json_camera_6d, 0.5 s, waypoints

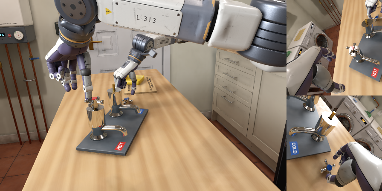R -73 -8 936, 4 94 35, -85 21 -48, 30, tips 15 15 124, 15 77 125, 6 44 74, -10 40 66, -22 39 60. L -153 -13 528, 4 93 36, 65 25 -71, 77, tips 15 -1 124, 24 -93 126, 6 -93 125, -10 -40 66, -21 -39 59. Base. Camera 368, -4 -94 -35
{"right": {"position": [-0.073, -0.008, 0.936], "rotation": [0.520, 0.277, -0.808, -0.853, 0.215, -0.475], "gripper": 0.030, "thumb": [0.015, 0.015, 0.124], "index": [0.015, 0.077, 0.125], "middle": [0.006, 0.044, 0.074], "ring": [-0.010, 0.040, 0.066], "little": [-0.022, 0.039, 0.060]}, "left": {"position": [-0.153, -0.013, 0.528], "rotation": [0.756, -0.262, 0.599, 0.653, 0.251, -0.714], "gripper": 0.077, "thumb": [0.015, -0.001, 0.124], "index": [0.024, -0.093, 0.126], "middle": [0.006, -0.093, 0.125], "ring": [-0.010, -0.040, 0.066], "little": [-0.021, -0.039, 0.059]}, "base": [0.000, 0.000, 0.000]}

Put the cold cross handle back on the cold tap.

{"right": {"position": [-0.073, 0.000, 0.942], "rotation": [0.549, 0.269, -0.791, -0.835, 0.224, -0.503], "gripper": 0.023, "thumb": [0.015, 0.020, 0.124], "index": [0.015, 0.073, 0.125], "middle": [0.006, 0.044, 0.074], "ring": [-0.010, 0.040, 0.066], "little": [-0.021, 0.039, 0.060]}, "left": {"position": [-0.153, -0.013, 0.527], "rotation": [0.761, -0.255, 0.597, 0.648, 0.250, -0.719], "gripper": 0.077, "thumb": [0.015, -0.001, 0.125], "index": [0.024, -0.094, 0.126], "middle": [0.006, -0.093, 0.125], "ring": [-0.010, -0.040, 0.065], "little": [-0.021, -0.039, 0.059]}, "base": [0.000, 0.000, 0.000]}
